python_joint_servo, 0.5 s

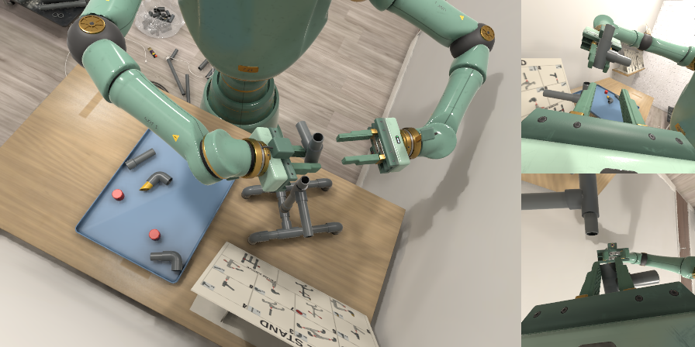R joints 105 12 -96 67 -40 63 81, 533 118 338, -23 88 -42, -94 -31 -13, 25. L joints 68 71 -68 103 -22 58 -113, 490 202 315, 17 -98 0, -98 -17 0, 42. Torso joints 290. Base. Camera 802 -47 921, -37 11 -92, -3 99 12
right.servo_j([1.824, 0.218, -1.676, 1.169, -0.693, 1.096, 1.417])
right.gripper.move(0.025)
left.servo_j([1.178, 1.235, -1.186, 1.793, -0.391, 1.014, -1.976])
left.gripper.move(0.042)
torso.move(0.290)
base.move(0.000, 0.000, 0.000)

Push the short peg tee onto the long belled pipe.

right.servo_j([1.836, 0.179, -1.764, 1.117, -0.704, 1.041, 1.595])
right.gripper.move(0.000)
left.servo_j([1.178, 1.236, -1.186, 1.794, -0.391, 1.014, -1.976])
